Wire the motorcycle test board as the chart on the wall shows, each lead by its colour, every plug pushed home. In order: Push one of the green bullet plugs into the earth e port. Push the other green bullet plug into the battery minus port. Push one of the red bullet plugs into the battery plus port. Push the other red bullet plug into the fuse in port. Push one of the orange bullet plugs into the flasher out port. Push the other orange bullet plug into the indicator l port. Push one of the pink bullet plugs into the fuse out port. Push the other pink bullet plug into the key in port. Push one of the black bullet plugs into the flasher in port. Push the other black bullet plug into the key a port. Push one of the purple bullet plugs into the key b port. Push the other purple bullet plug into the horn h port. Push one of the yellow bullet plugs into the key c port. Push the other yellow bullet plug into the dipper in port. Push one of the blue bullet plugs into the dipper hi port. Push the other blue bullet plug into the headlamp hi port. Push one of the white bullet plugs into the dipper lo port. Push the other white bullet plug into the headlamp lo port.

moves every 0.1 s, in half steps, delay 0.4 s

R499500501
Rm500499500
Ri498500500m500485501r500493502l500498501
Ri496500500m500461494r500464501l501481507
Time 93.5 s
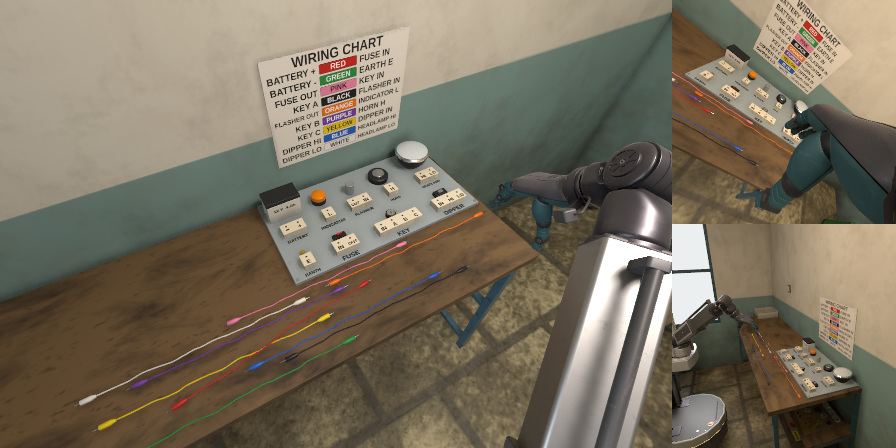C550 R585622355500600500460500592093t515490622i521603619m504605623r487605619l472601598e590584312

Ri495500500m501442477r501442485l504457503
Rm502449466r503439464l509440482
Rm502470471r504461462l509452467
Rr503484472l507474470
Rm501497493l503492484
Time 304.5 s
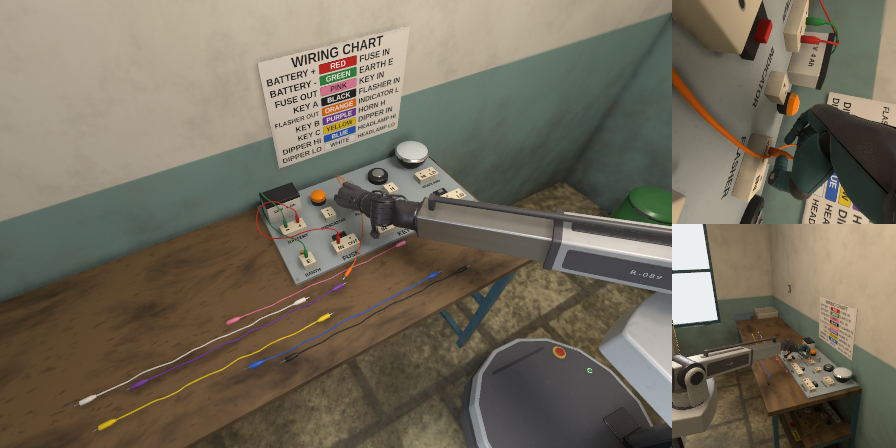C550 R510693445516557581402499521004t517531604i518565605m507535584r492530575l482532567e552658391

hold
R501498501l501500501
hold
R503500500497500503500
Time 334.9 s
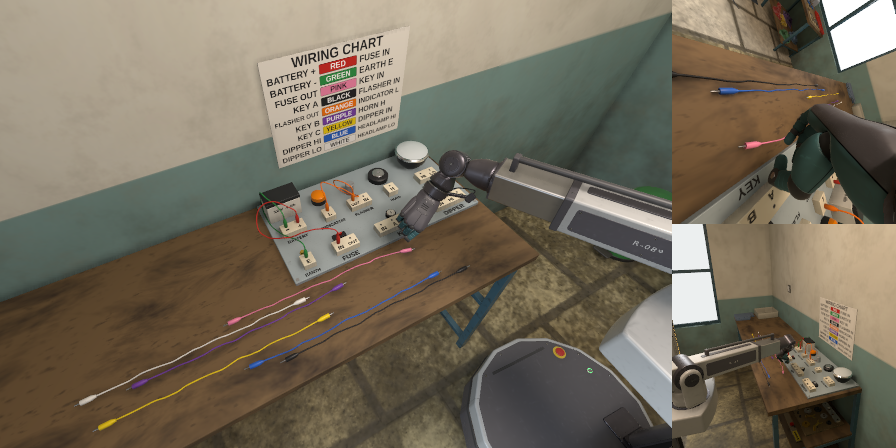C550 R550688404478594526443509419004t518531604i518565605m506536587r492531578l482532570e594635400

R506500506483552494500
R506500506482552496500
R507500504482554499500
R506500503482554501500
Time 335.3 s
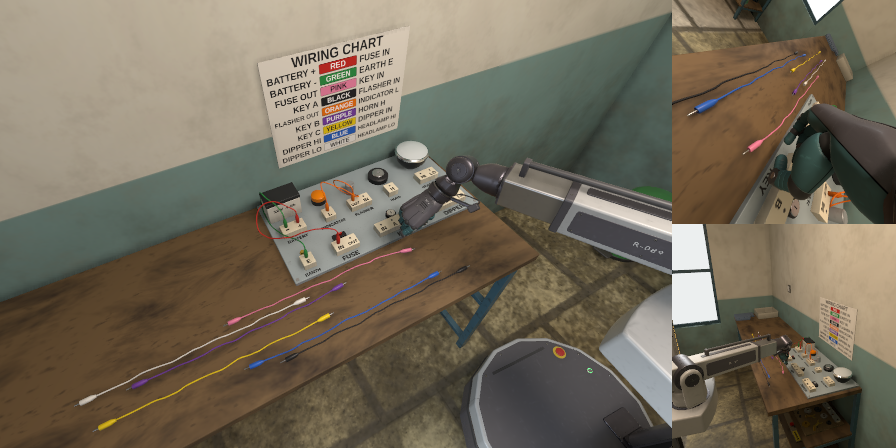C550 R552688404494597523415507447004t518531604i518565605m506536587r492531578l482532570e597635396

R506500503482554501500
R507500504482552504500
R507502504483552506500
R507504504483552506500
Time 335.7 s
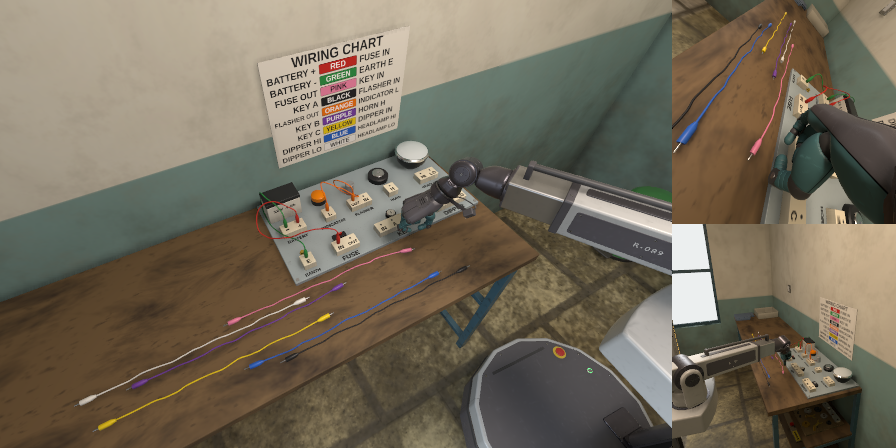C550 R554688405503599510402505483004t518531604i518565605m506536587r492531578l482532570e599635394

R507510504483552509500
R508516503484554510500
R510524504486554511500
R510532504486552514500
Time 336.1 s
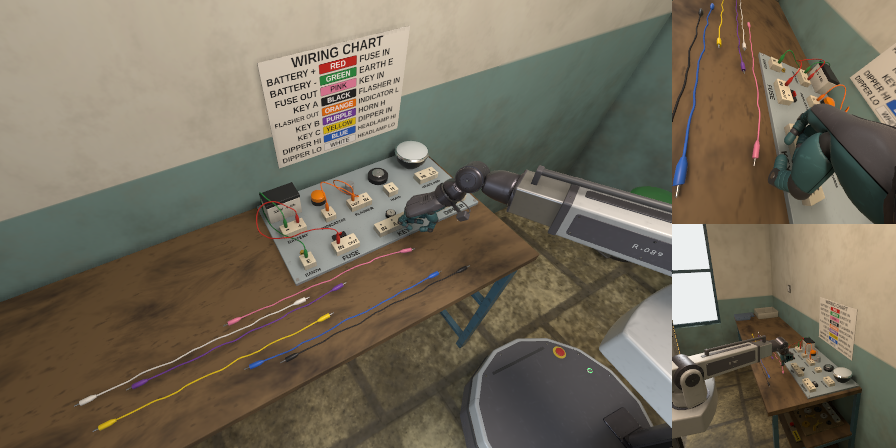C550 R555688405502600497402503518004t518531604i518565605m506536587r492531578l482532570e602636390

R511540506489552514500
R511542506489550514500
R510536504492544514500
R508528503494534511500
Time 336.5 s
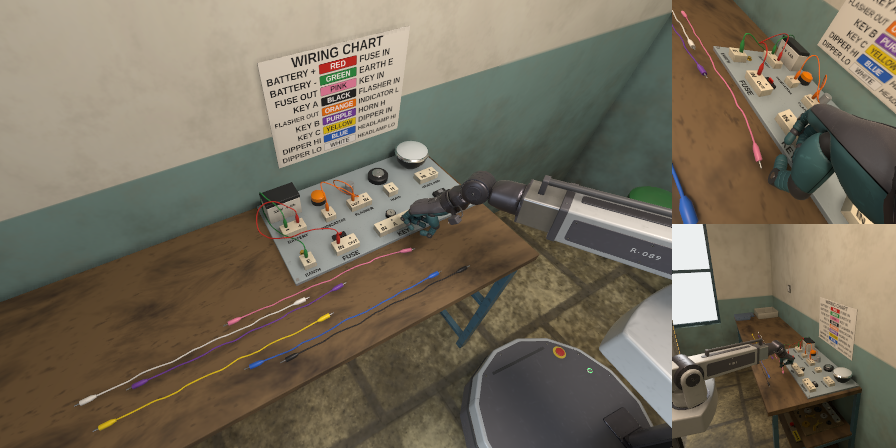C550 R556692405490598484419501558004t518531604i518565605m506536587r492531578l482532570e606640385

R504516501497520506500
R501506504499508501500
hold
R501500501
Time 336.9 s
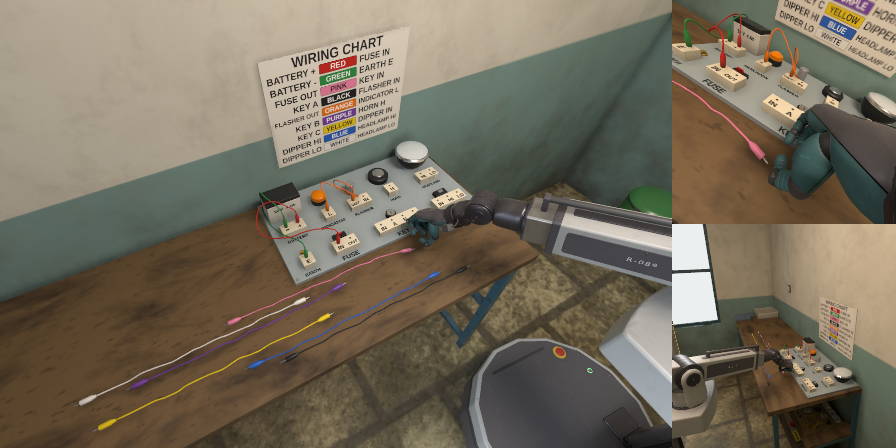C550 R558700405474595483445500583004t518531604i518565605m506536587r492531578l482532570e609649380

hold
hold
R500486503501486496500
R500470503504472493500
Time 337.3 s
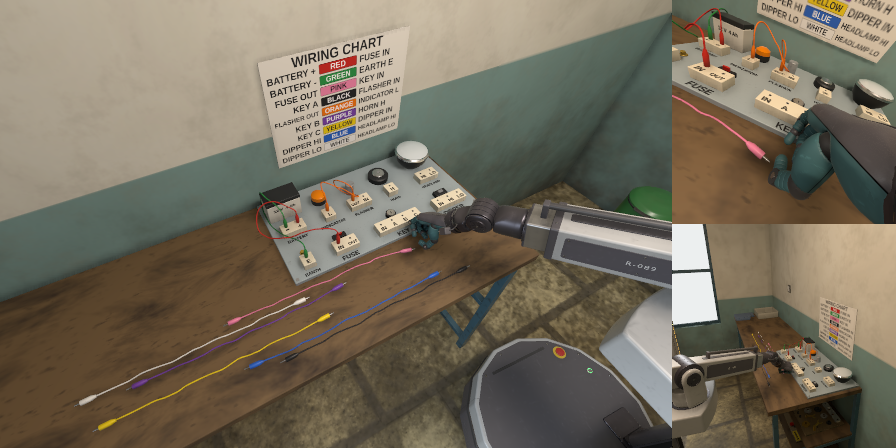C550 R558702406470594484452499588004t518531604i518565605m506536587r492531578l482532570e610651378

R500456506507460490500
R499452504508452489500
R497456503510448487500
R497464503511448486500
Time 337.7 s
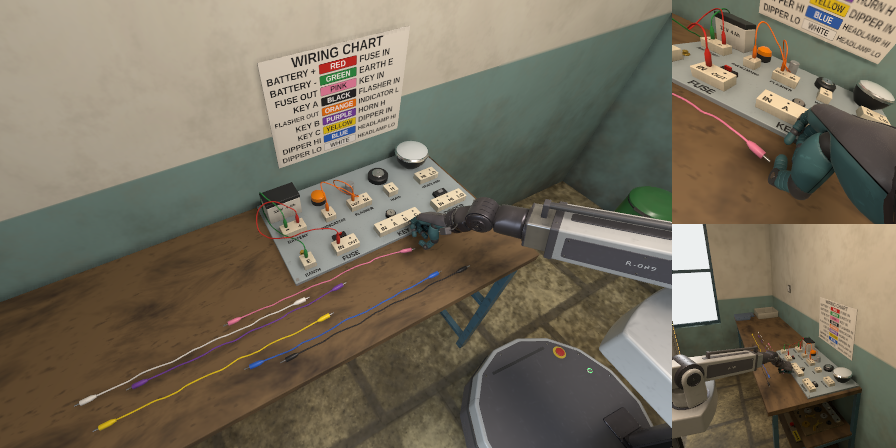C550 R558701405472594484449500586004t518531604i518565605m506536587r492531578l482532570e610650379

R496474501514448486500
R494486500518450487500
R494492500520450489500
R493496499521450490500
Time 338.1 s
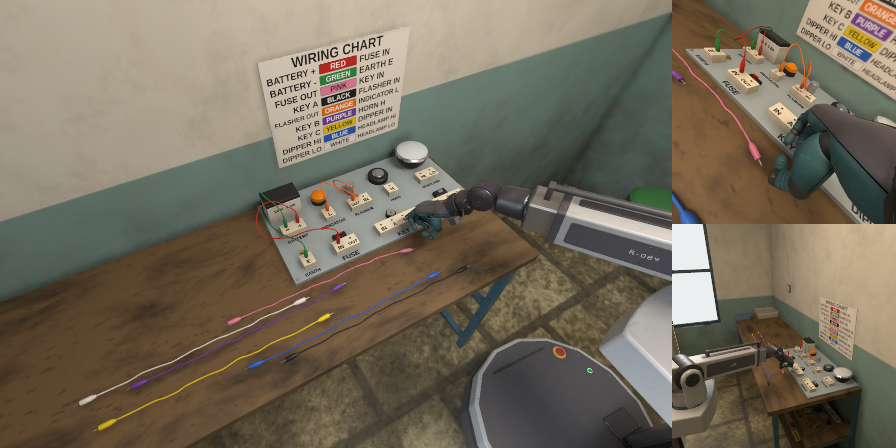C550 R558692406486597483424500565004t518531604i518565605m506536587r492531578l482532570e609641385

R493500499523450491500
R493500499524450493500
R493500499523450494500
R493500496523450497500
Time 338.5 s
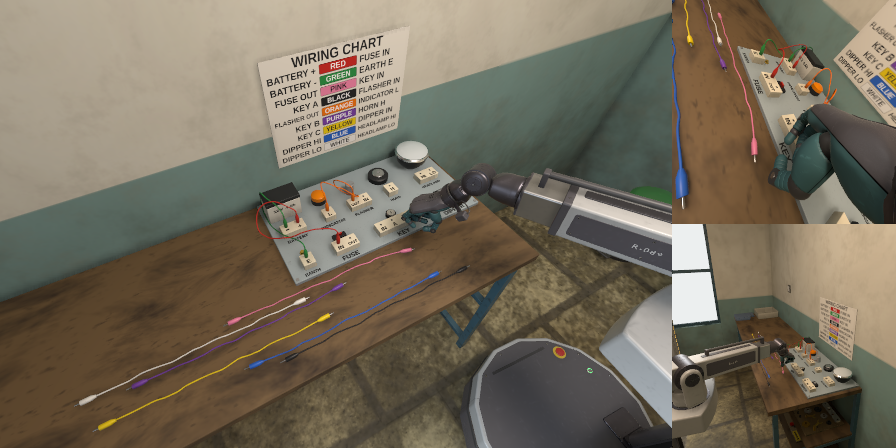C550 R557688406501600493405503532004t518531604i518565605m506536587r492531578l482532570e605636389

R494498497524448501500
R494498497523448503500
R493500499520448503500
R492500497517448503500
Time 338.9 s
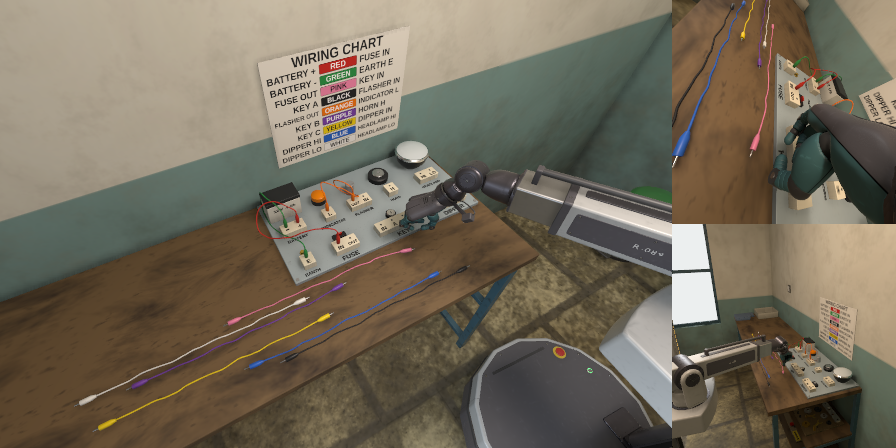C550 R556688405505599512400506496004t518531604i518565605m506536587r492531578l482532570e601635390

R490500496514446503500
R490500496510446501500
R489500494507446499500
R489498494504446496500
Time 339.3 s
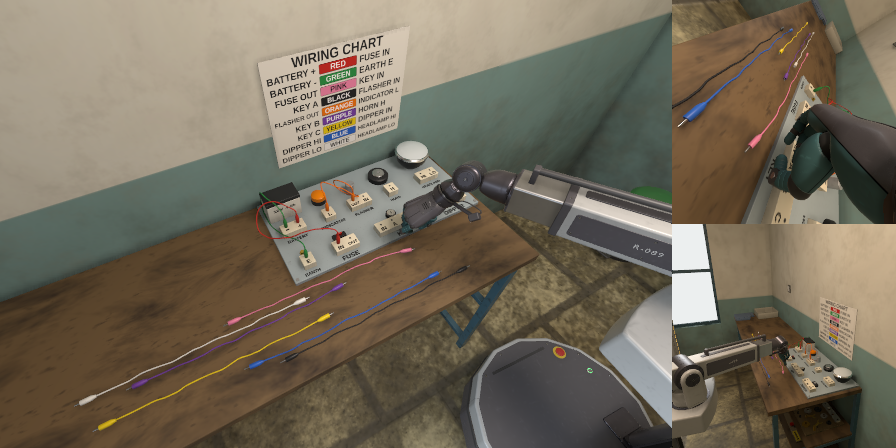C550 R554688405496596529409509459004t518531604i518565605m506536587r492531578l482532570e600635391

R487500496503446492500
R487500496500448489500
R489502494499452482500
R490502496497458475500
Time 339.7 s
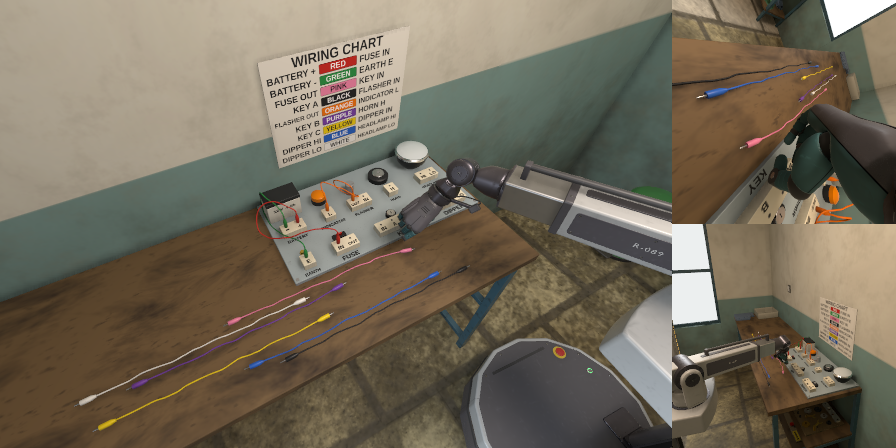C550 R551688404483593533432513428004t518531604i518565605m506536587r492531578l482532570e596635395

R490502496497464469500
R492504497499468462500
R490508496501472459500
R490514496504474459500
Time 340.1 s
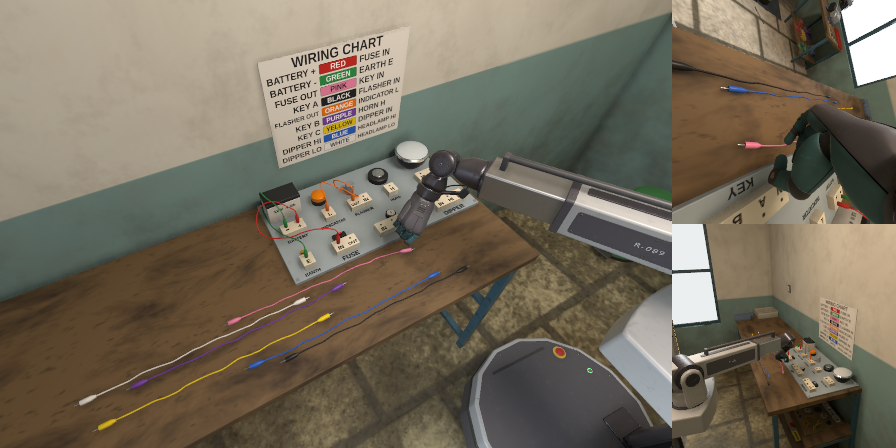C550 R548688402479594527466518408004t518531604i518565605m506536587r492531578l482532570e585634401

R489530494506476460500
R486546494507478462500
R486556494510484467500
R489554494508490475500
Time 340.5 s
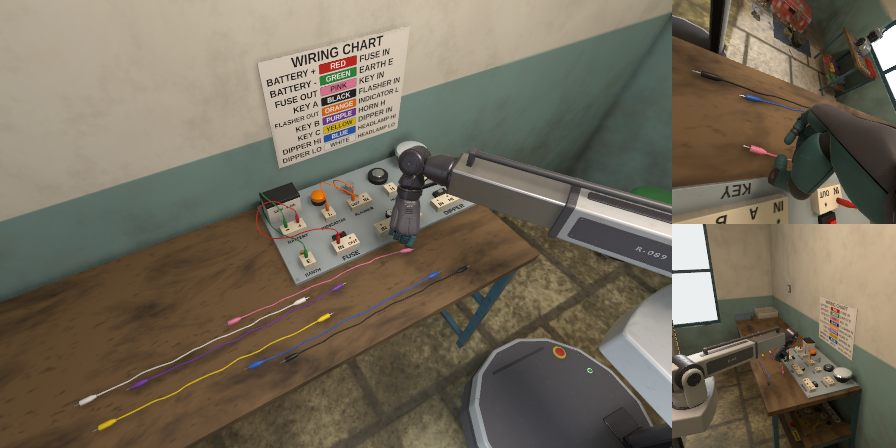C550 R547689400498597523495523403004t518531604i518565605m506536587r492531578l482532570e566633403

R494536497504494484500
R497516497
hold
R501500501
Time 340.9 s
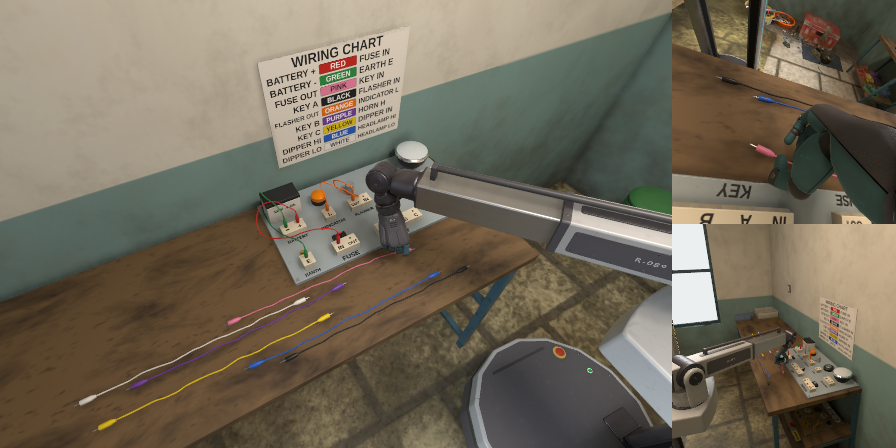C550 R544698399520594529518526405004t518531604i518565605m506536587r492531578l482532570e548643399

hold
hold
R517510508492500497500
R533520513484500496500
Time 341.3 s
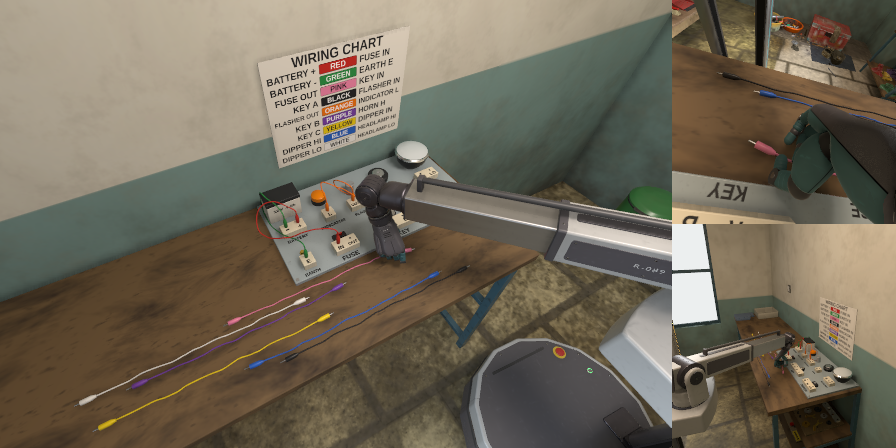C550 R544703398526591532522526406004t518531604i518565605m506536587r492531578l482532570e543648398

R530528513484500496500
R520532508489500497500
R508528506
R503518503
Rt500503499i500498501
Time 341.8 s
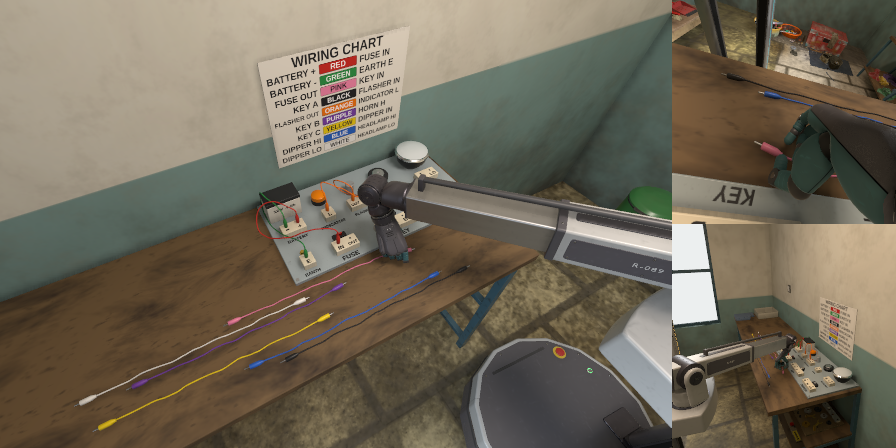C550 R547705399527593526522521405004t518531604i518565605m506536587r492531578l482532570e546651401

R500512506t500505499i500498502
Rt500505500i500498503
Ri500498503
Rt499500500i499502503
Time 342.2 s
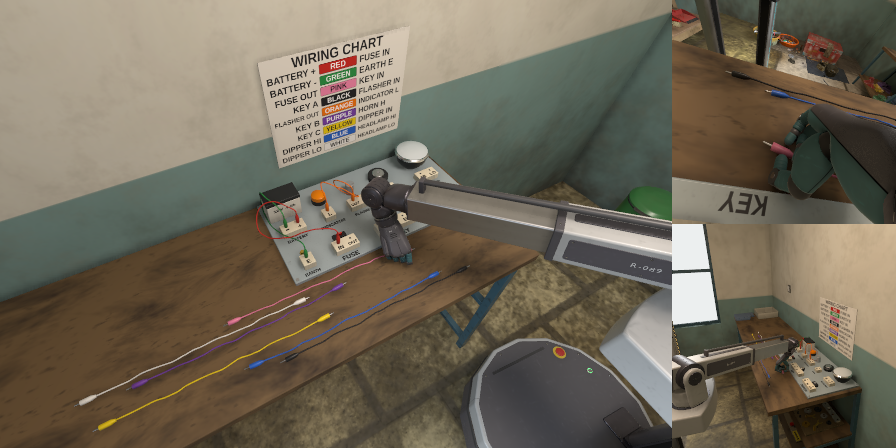C550 R549710400528593522523515404003t518531604i519562602m506536587r492531578l482532570e547656404

Rt500502499i500500501m500499497r500499497l501500498
Rt500503498i500499500m500498496r500499496l502499496
Rm500498496r500499496
Rt500504499i500497501m500498496r500499496l502499496
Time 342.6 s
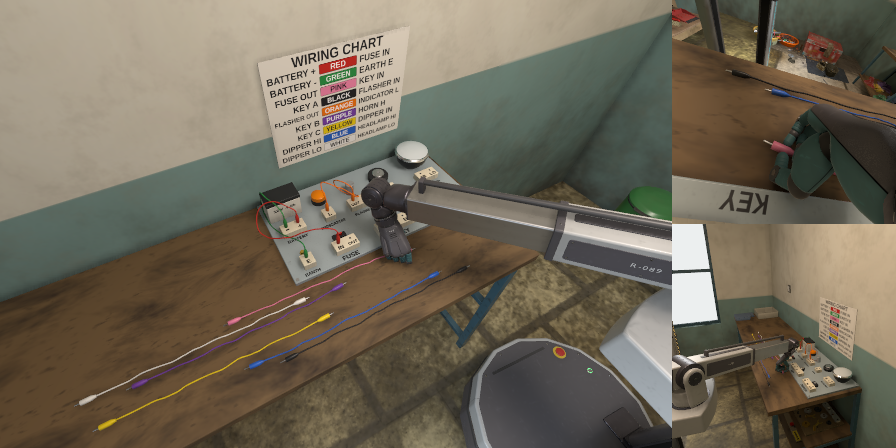C550 R549710400528593522523515404000t518534604i519558602m506536587r492531578l482532570e547656404

Rm500498496r500499496l501499496
Rm500499496r500499496l501499496
Rm500499496r500499496l501499496
Ri500497500m500499496r500499496l501500496
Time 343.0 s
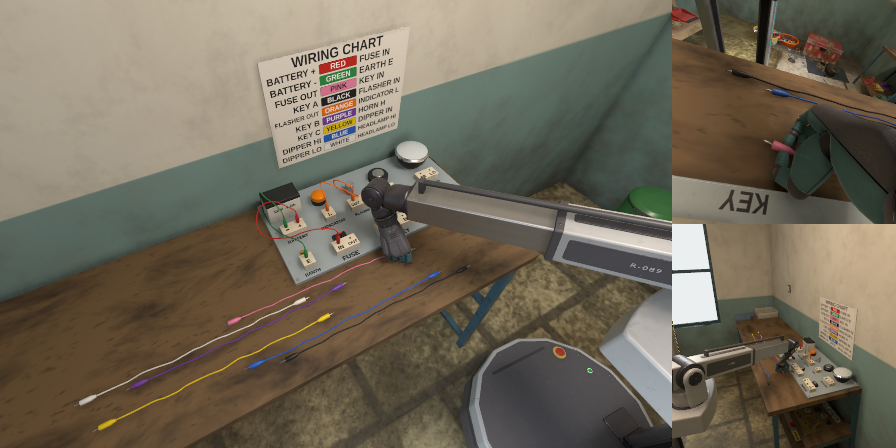C550 R549710400528593522523516404000t518536602i520557601m507535583r492531575l483532567e547656404

R501504501t500505497i501495498m500499496r500499496
R501496501t500508496i501492497m500499496r500499496
R500482503501502501500i502492496m500499496r500500496l500501498
R499466501501502504500t500509495i502490494m500500497
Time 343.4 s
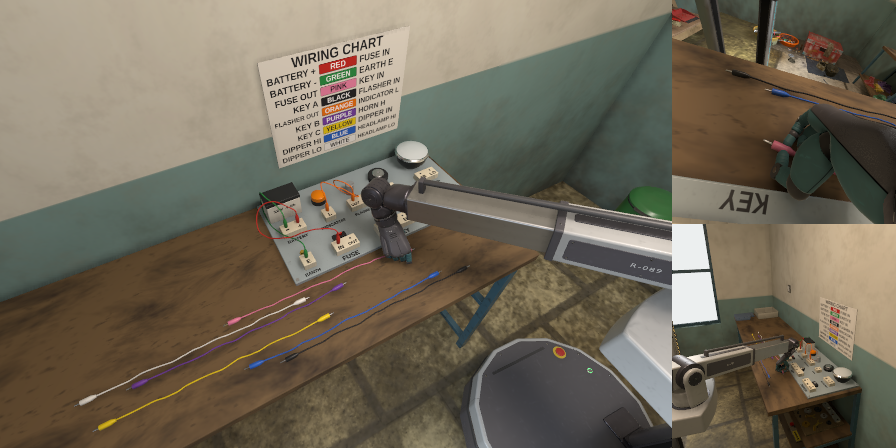C550 R549710400528593522523516404000t519537603i519557602m507533579r492529571l483530563e547656404

R494444503506504511500t500506497i501493496m500500497r500500497
R484420504510510521500t500504498i499496498r499500497
R476400507513514530500i499497499m500501498
R470388507514514537500i501496498
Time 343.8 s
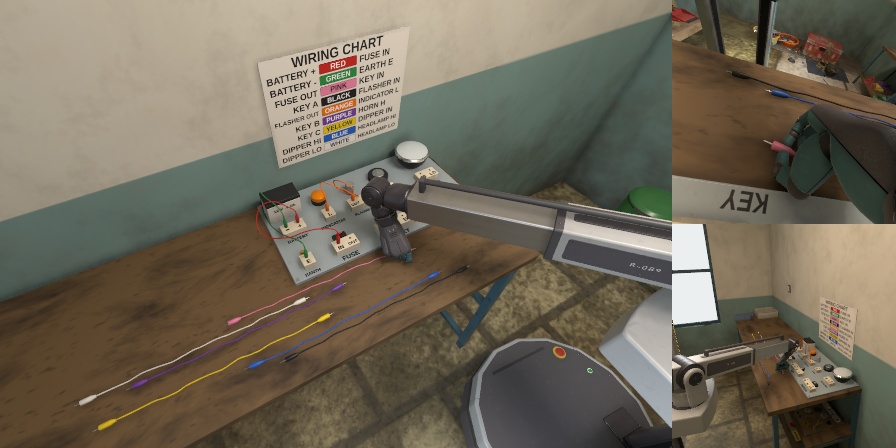C550 R549709400528593522522516404000t518537604i519557603m507532573r492528567l484531558e547655404

R466382509516514541500t501505496i501495497
R459380510511516542500t501507496i501494496
R453386510507516544500t501508495i501493495
R448394513503516545500i502492495
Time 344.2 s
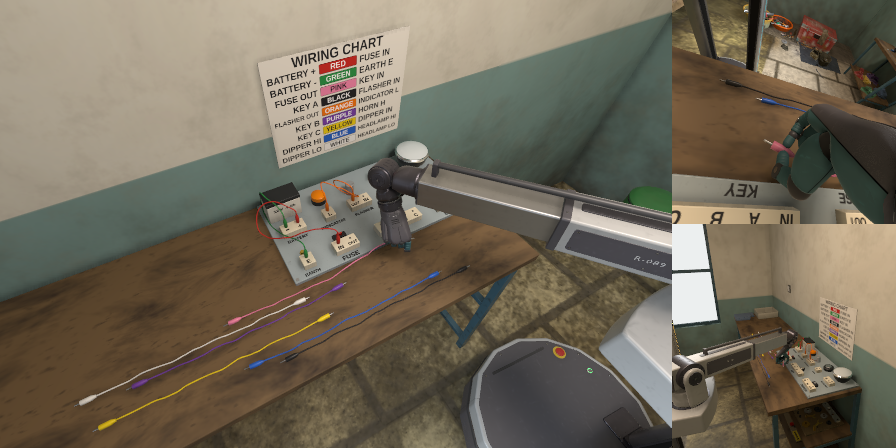C550 R546693401516595527513525404000t518537604i519556602m507532570r492528565l483531557e552637402

R439408516500516545500t501510494i502491495
R429426517499518547500
R418450517497518548500t501511494i500490494
R407472520494518551500
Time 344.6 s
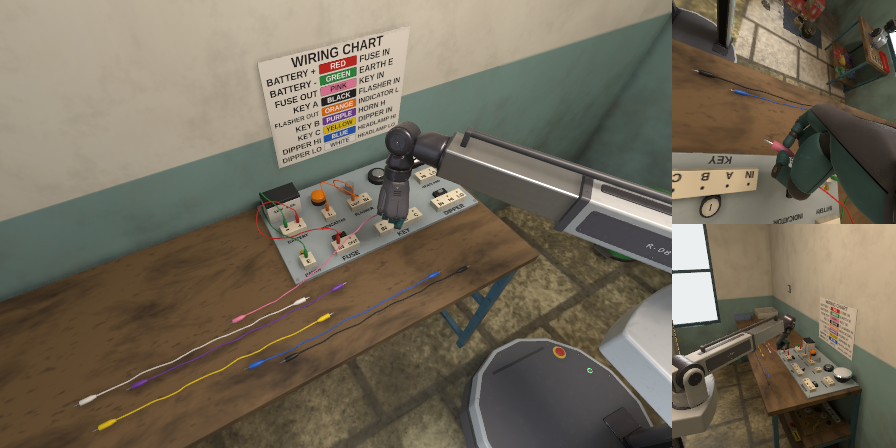C550 R536668403491593535493534406000t518537604i519556602m507533570r492528565l483531557e560613400

R408490521492518548500
R419500519490518547500
R442508513490516541500
R472516509492514534500
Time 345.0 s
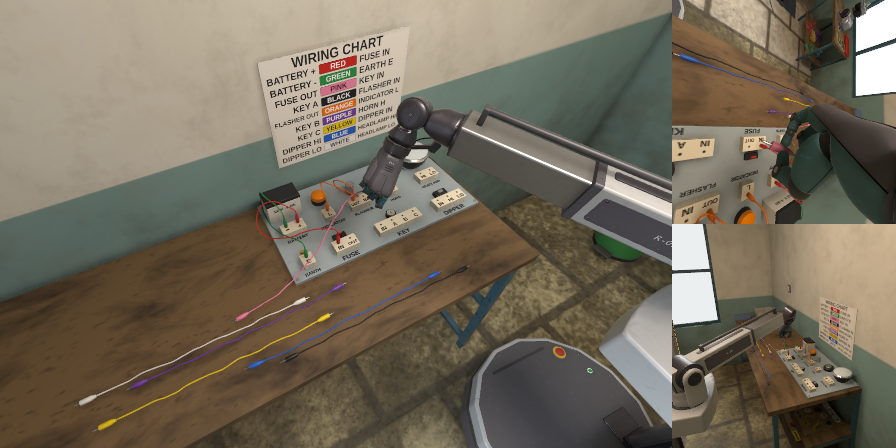C550 R520651406465586537470528409000t517537605i522555602m507533570r492528565l483531557e563603401

R490514504494510525500
R499510504496506516500
R500504503t502510494i501492494
Rt502506497i500495497
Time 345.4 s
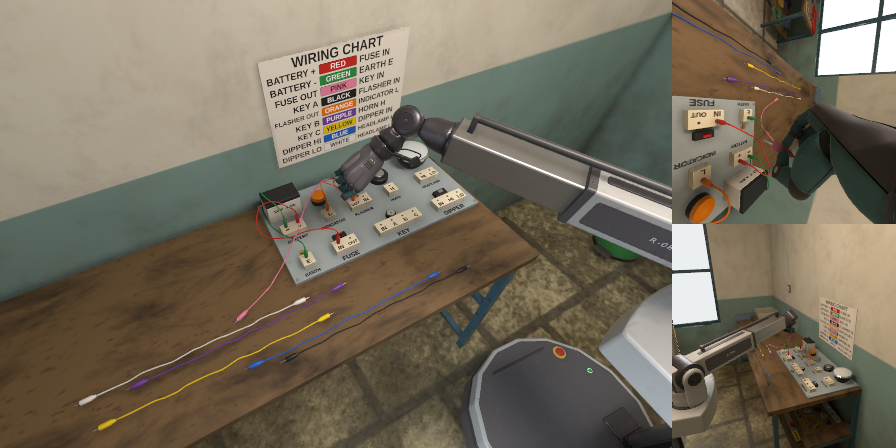C550 R502649409444574538452509413000t517537605i520556603m507533570r492528565l483531557e562610403

R501502501t501505497i500496497
Rt501505497
hold
hold
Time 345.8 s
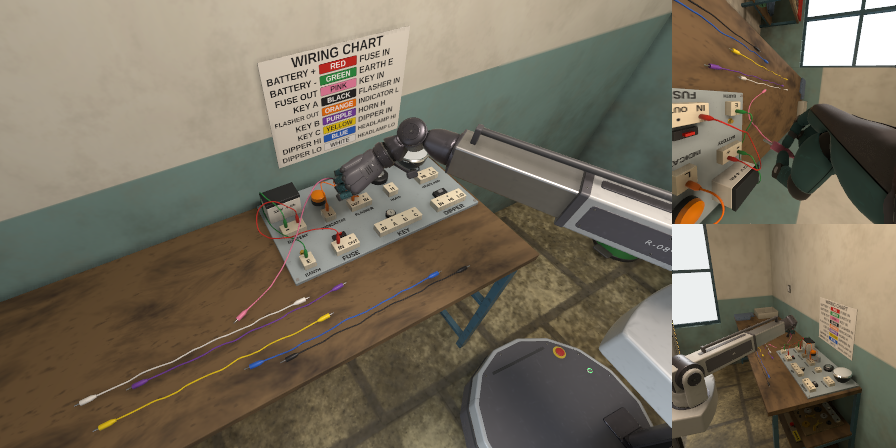C550 R500651410438568539447500415000t518537605i520556603m507533570r492528565l483531557e565616403

hold
hold
hold
hold
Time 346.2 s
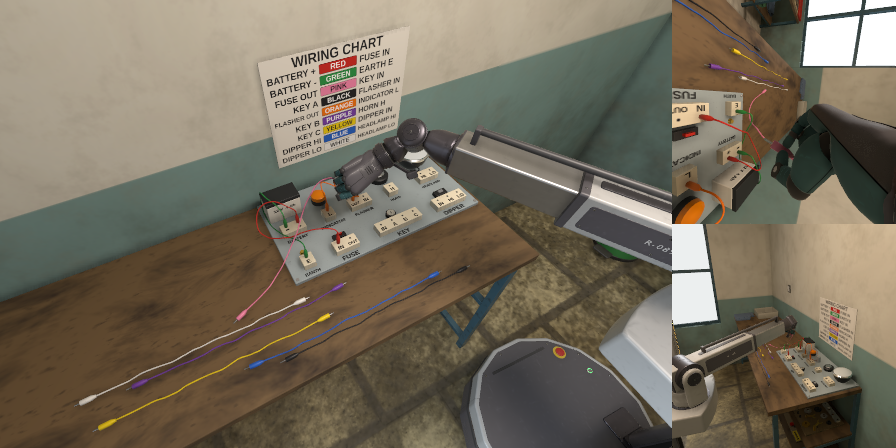C550 R500651410438568539447500415000t518537605i519556603m507533570r492528565l483531557e565616402

R500504503e497506500
R500514503e497516500
R501526501e499528499
R501536501e500538500
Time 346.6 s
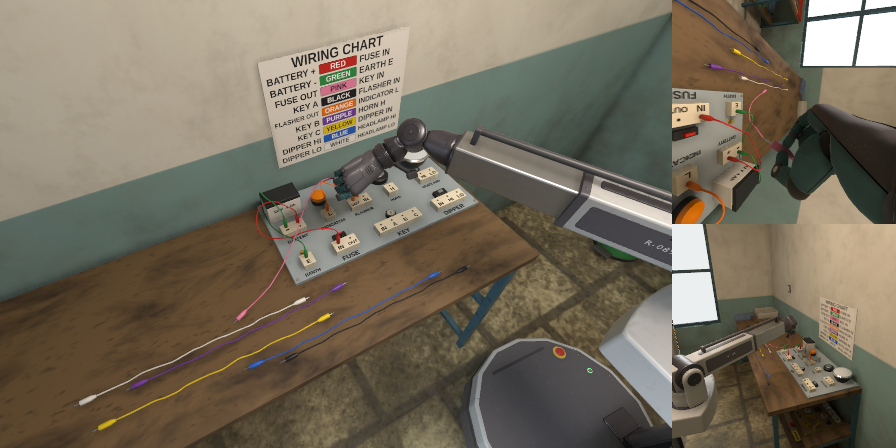C550 R500651410438568539447500415000t518537604i519556603m507533570r492528565l483531557e565616402

R501548501e500548500
R503550503e500550500
R503548503e500548500
R501540501e499542499
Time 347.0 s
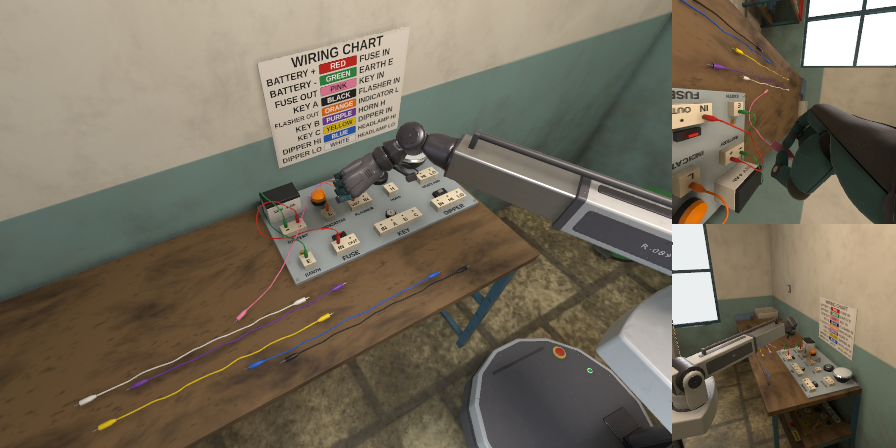C550 R500655410438568539447500415000t518537604i519556603m507533570r492528565l483531557e565620402

R501540501e499542499
R501542501e499544499
R500544503e497546500
R500546503e500546500
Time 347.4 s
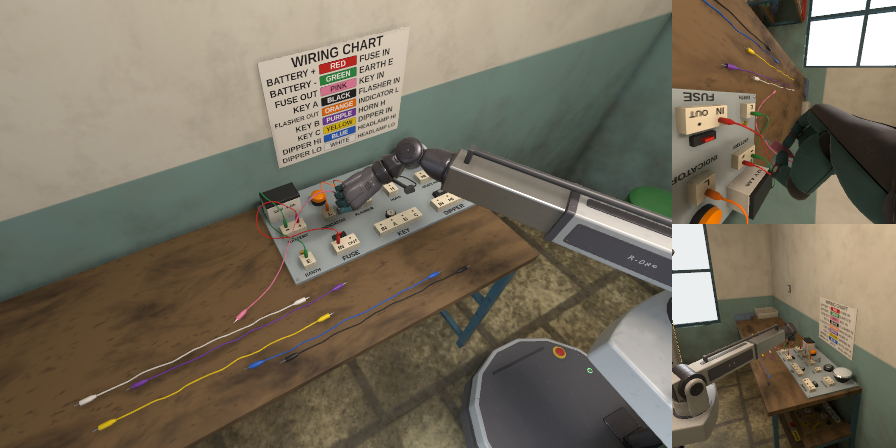C550 R500664410438568539447500415000t518537604i519556603m507533570r492528565l483531557e565630403

R501542501e499544499
R501542501e499544499
R501542501e499544499
R501542501e500544500
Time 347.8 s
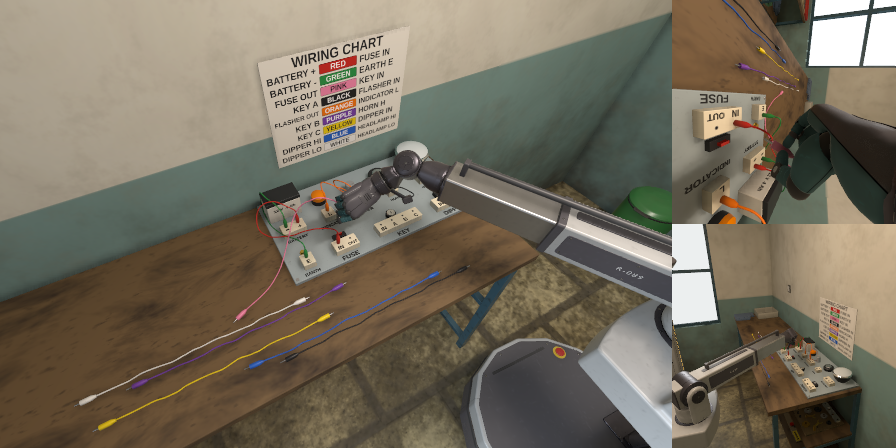C550 R500675410438568539447500415000t518537604i519556603m507533570r492528565l483531557e565640402

R501536501e500538500
R501528501e500530500
R501514501
hold
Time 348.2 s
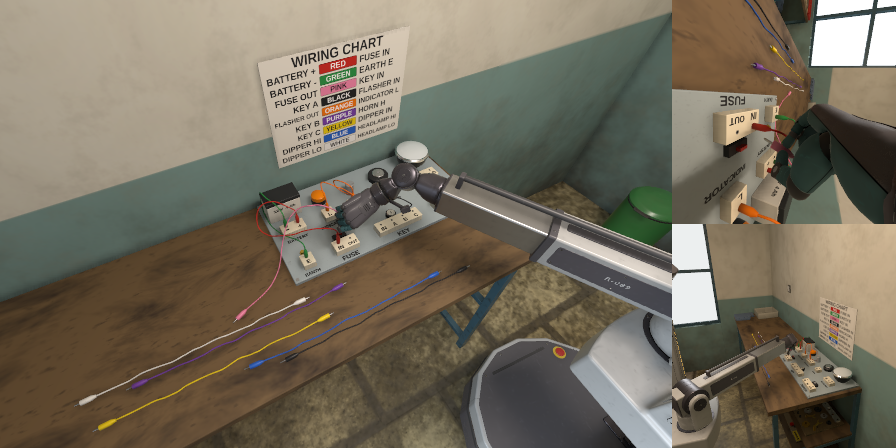C550 R500683410438568539447500415000t518537604i519556603m507533570r492528565l483531557e565649402

hold
hold
hold
R506504503506500508500
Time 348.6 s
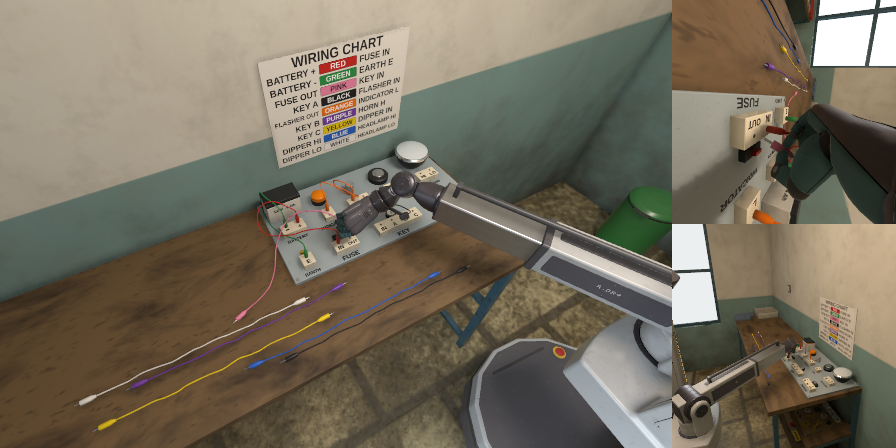C550 R500690410438568539447500415000t518537604i519556603m507533570r492528565l483531557e565655402

R508508503510500518500
R510508501511500523500
R507508501513500521500
R504510501
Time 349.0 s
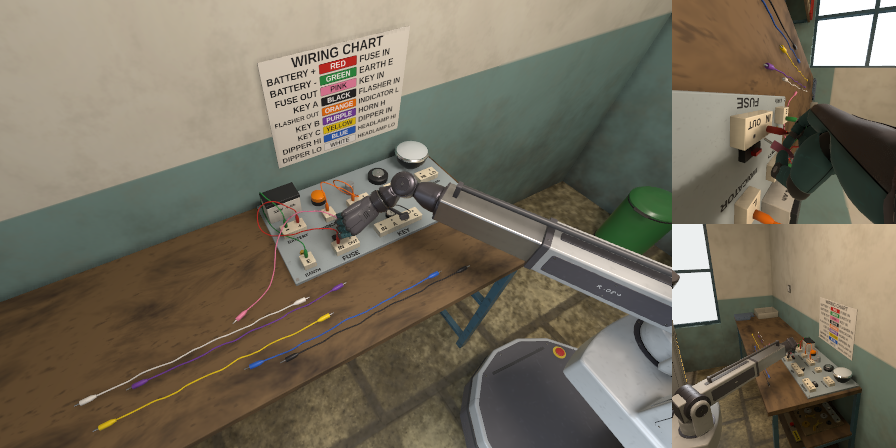C550 R500690410438568539447500415000t518537604i519556603m507533570r492528565l483531557e565655402

R501508501
hold
R501504501i501494496
Rt501507497i502493496
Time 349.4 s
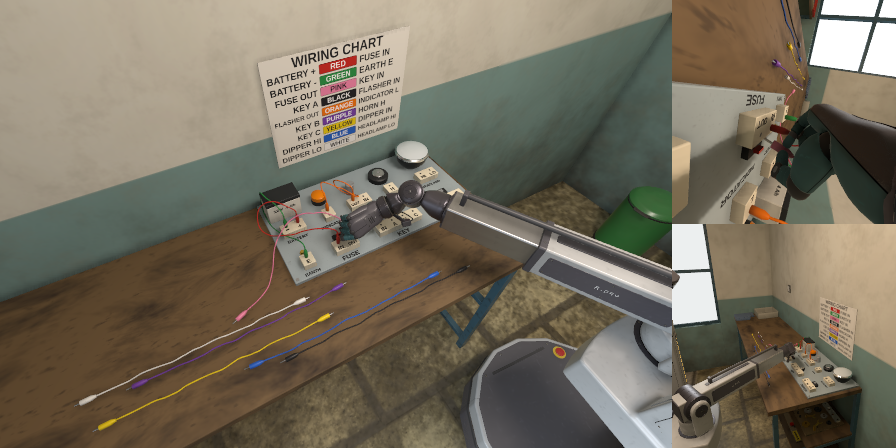C550 R501691410429555544447500415000t518537604i519556603m507533570r492528565l483531557e571662400

Rt501508496i502492495
Rt502509495i502491494
Rt502510495i501490494
R501500501500500503500t502509495i500491494
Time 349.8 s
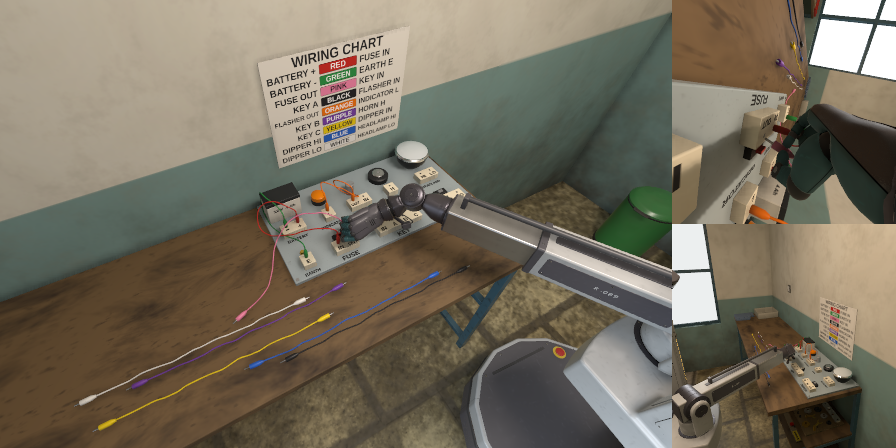C550 R502692410428553545447500415000t518537604i519556602m507533570r492528565l483531557e572663399

Rt501508496i501493495
R500500503500500500500t501509495i502492494
Rt501510494i501491493
Rt501507496i501493496
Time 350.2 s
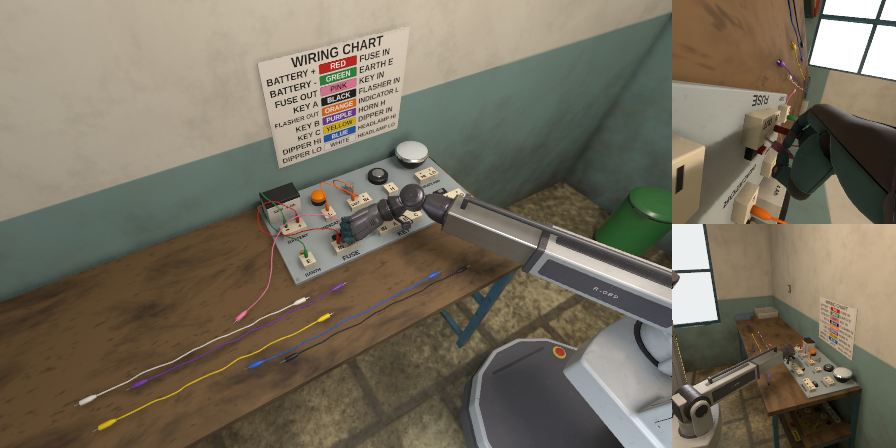C550 R502693410428553545447500415000t518537605i519556602m507533570r492528565l483531557e572663399

Rt501505497i500495497
hold
hold
hold
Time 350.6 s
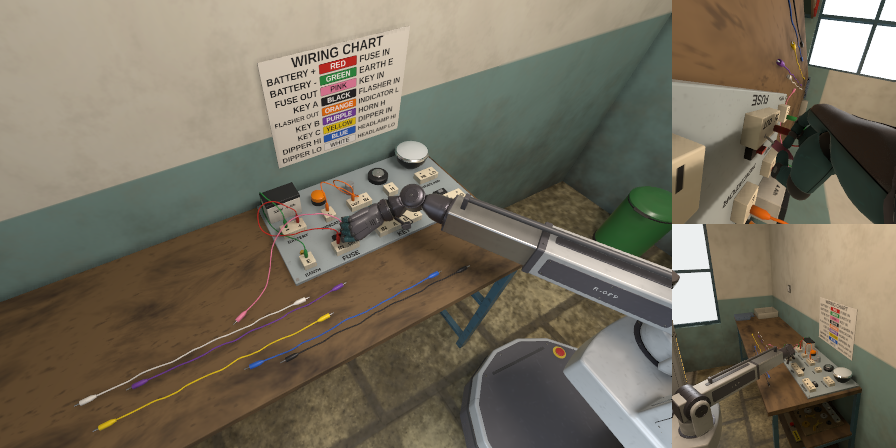C550 R501692410428553545447500415000t518537605i520556602m507533570r492528565l483531557e572663399

R501504501
hold
R501504501
Rt501507497i502494496
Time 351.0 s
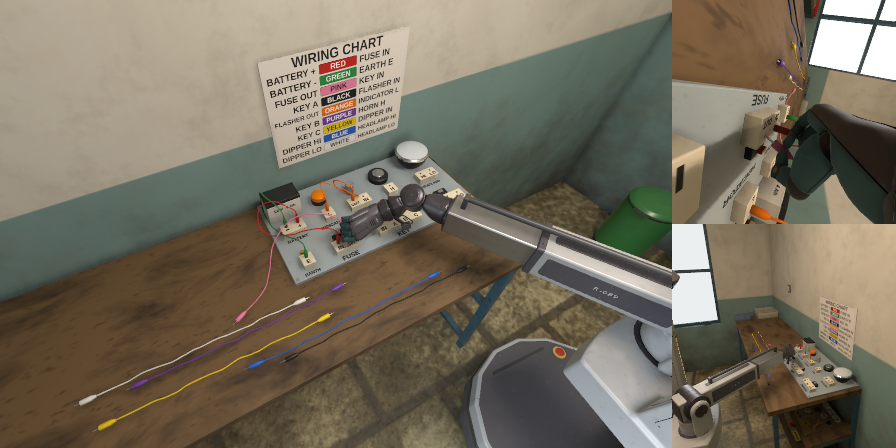C550 R502692410428553545447500415000t518537605i519556603m507533570r492528565l483531557e572663399

Rt501508496i502493495
Rt501509495i501492495
R501502501t501510494i500491494
Rt501507496i500494496
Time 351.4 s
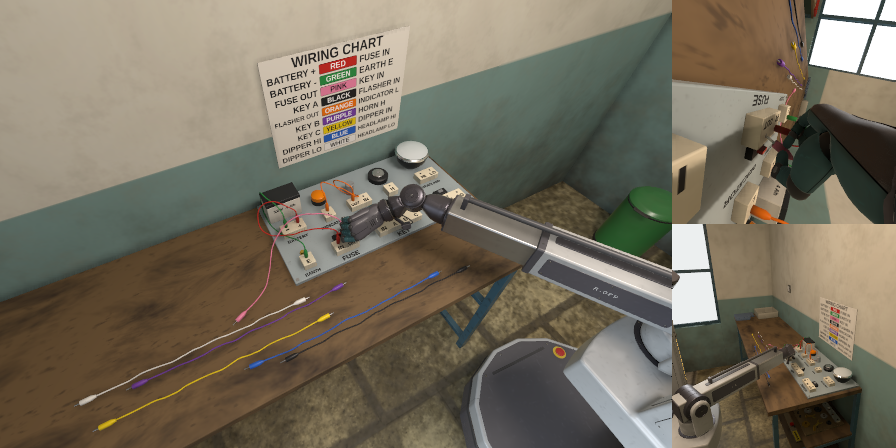C550 R502693410428553545447500415000t518537605i519556603m507533570r492528565l483531557e572664399

Rt501505497i501495497
hold
hold
hold
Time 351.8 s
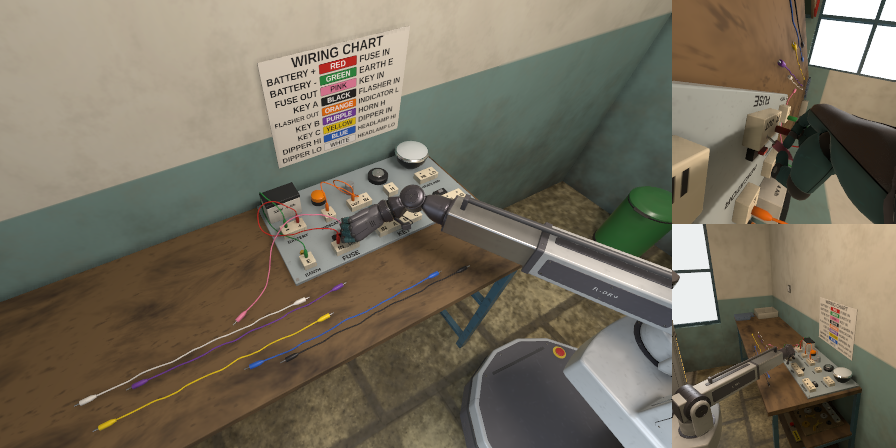C550 R502693410428553545447500415000t518537605i520556602m507533570r492528565l483531557e572664399

hold
R504494501
R508490500t500504498i500496498m500500501r500501499l501500502
R507492499i500497498m500500503r500501500l501500503
